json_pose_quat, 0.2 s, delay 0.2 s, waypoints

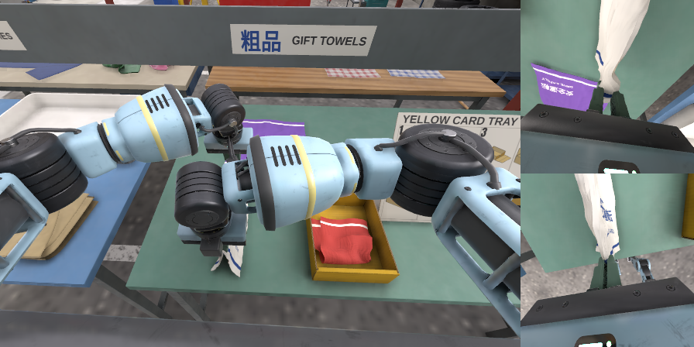R 351 94 930, 10 1 -99, 2 -100 0, 3. L 598 100 933, 25 1 -97, -3 100 1, 13. Base. Camera 143 4 1396, 66 3 -75, 5 -100 0
{"right": {"position": [0.351, 0.094, 0.930], "rotation": [0.003, -0.999, -0.010, -0.052], "gripper": 0.003}, "left": {"position": [0.598, 0.100, 0.933], "rotation": [0.128, -0.012, 0.992, 0.006], "gripper": 0.013}, "base": [0.000, 0.000, 0.000]}

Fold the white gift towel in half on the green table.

{"right": {"position": [0.349, 0.109, 0.941], "rotation": [-0.001, -0.999, -0.009, -0.052], "gripper": 0.006}, "left": {"position": [0.596, 0.115, 0.944], "rotation": [0.116, -0.011, 0.993, 0.004], "gripper": 0.007}}
